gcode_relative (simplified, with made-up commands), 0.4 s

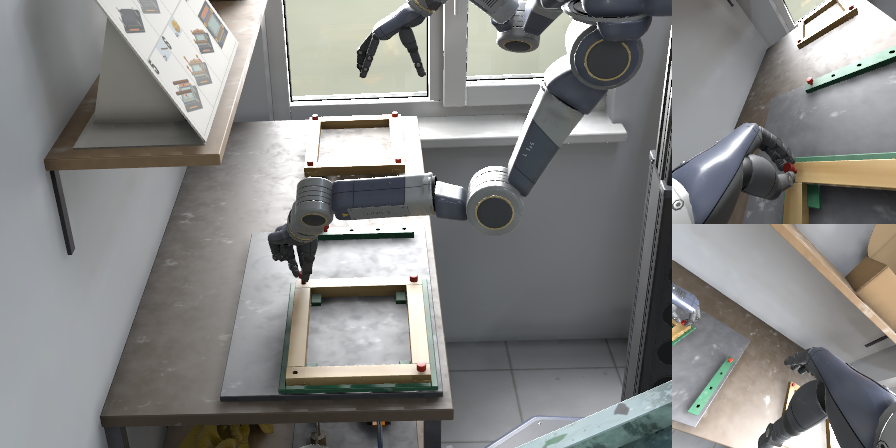R 431 -231 339, 0 0 -100, 100 0 0, 96, tips 15 -12 123, 21 106 124, 4 106 125, -13 107 122, -28 104 102. L 584 96 62, 0 0 -100, -56 83 0, 6, tips 15 -35 124, 25 -57 126, 6 -56 125, -10 -43 56, -22 -42 51. Base. Camera 285 1625 1049, 13 -86 -50, -99 -12 -5

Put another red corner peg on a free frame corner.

T1 G91 G1 X-0.3 Y-0.2 Z0.1
T2 G91 G1 X0.1 Y0.7 Z-0.5 A0.0 B0.0 C0.0 S0.0
T2 M100 (thumb) 1.7 -5.9 -2.9
T2 M100 (index) -1.4 3.7 -2.2
T2 M100 (middle) 0.6 1.0 -0.5
